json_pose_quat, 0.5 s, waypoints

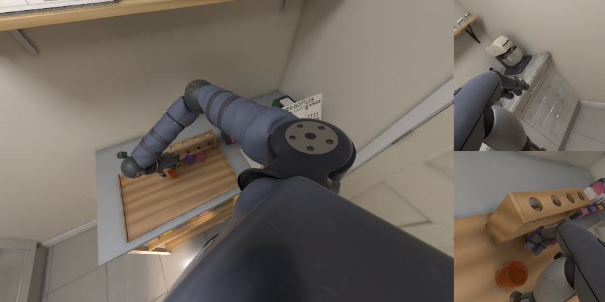R 505 -176 79, -1 0 -100, 15 -99 0, 63, tips 15 8 124, 24 86 125, 7 86 125, -10 40 66, -21 39 60. L 429 420 391, 32 11 -94, -88 -32 -34, 96, tips 15 12 123, 21 -106 124, 4 -106 125, -13 -107 122, -28 -104 102. Base. Head -54 55. Camera 93 -58 705, 34 -46 -82, -81 -59 0
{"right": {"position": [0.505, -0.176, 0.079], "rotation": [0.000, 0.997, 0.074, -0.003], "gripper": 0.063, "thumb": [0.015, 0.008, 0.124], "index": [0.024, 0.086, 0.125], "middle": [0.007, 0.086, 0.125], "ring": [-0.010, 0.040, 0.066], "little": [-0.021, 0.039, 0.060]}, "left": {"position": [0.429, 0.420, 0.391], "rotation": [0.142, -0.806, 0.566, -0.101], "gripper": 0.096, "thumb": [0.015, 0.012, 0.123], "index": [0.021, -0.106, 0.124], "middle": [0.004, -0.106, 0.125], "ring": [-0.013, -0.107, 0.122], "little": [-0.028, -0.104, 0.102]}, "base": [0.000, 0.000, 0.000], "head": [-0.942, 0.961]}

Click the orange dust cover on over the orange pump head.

{"right": {"position": [0.505, -0.175, 0.050], "rotation": [0.000, 0.997, 0.074, -0.002], "gripper": 0.019, "thumb": [0.015, 0.023, 0.124], "index": [0.024, 0.071, 0.126], "middle": [0.007, 0.069, 0.125], "ring": [-0.010, 0.040, 0.065], "little": [-0.022, 0.039, 0.059]}, "head": [-0.941, 0.961]}
